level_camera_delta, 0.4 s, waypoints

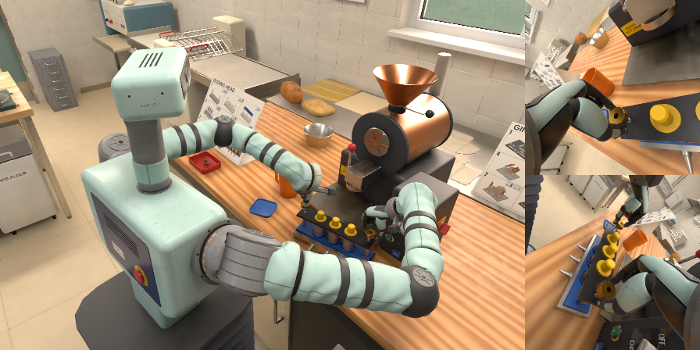R 307 730 752, 0 100 0, -60 0 80, 13, tips 13 22 104, 12 58 105, 6 38 53. L 128 730 886, 0 100 0, -5 0 -100, 14, tips 12 -21 104, 12 -57 105, 6 -38 52. Base. Camera 870, -1 57 82, 100 1 0

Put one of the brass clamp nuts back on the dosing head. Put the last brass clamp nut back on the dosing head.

R499502500500500500487t501518494i503483495m500500500 L499502501500500500486t502482495i503517495m500500500 B500500500
